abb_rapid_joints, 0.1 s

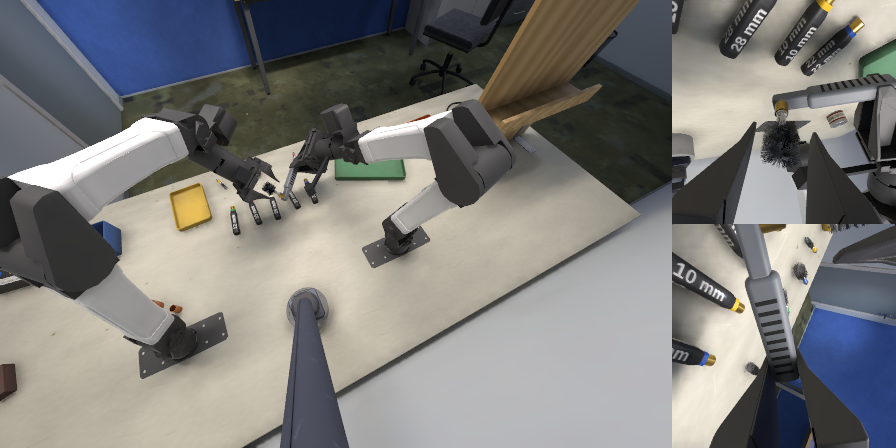R joints 15 -15 146 -6 68 60, 369 -118 102, 65 55 -53, 21 54 82, 21. L joints 41 16 91 62 48 -113, 311 -31 124, -34 -60 -73, 45 -78 44, 48. Camera -102 -28 626, 42 -20 -88, -43 -90 0
T_ROB_R: MoveAbsJ [14.5,-14.5,145.7,-6.4,68.3,59.9], vmax, fine, tool0;
T_ROB_R: g_MoveTo 21.1;
T_ROB_L: MoveAbsJ [41.0,16.4,90.7,62.0,47.6,-113.4], vmax, fine, tool0;
T_ROB_L: g_MoveTo 48.0;

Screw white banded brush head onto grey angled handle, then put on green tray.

T_ROB_R: g_MoveTo 16.2;
T_ROB_L: MoveAbsJ [40.9,16.4,90.1,62.3,47.6,-113.4], vmax, fine, tool0;
